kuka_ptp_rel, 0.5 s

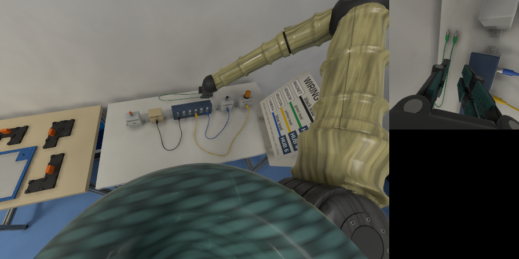R joints 114 40 35 114 -136 -46 20, 785 -245 146, 58 -6 -81, -79 18 -58, 28. Torso joints 823. Base. Head -14 57. Camera 119 -18 798, 53 -13 -84, -24 -97 0

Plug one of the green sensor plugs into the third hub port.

PTP_REL {A1 0.59, A2 0.30, A3 -2.04, A4 -0.61, A5 -2.22, A6 0.78, A7 -2.84}
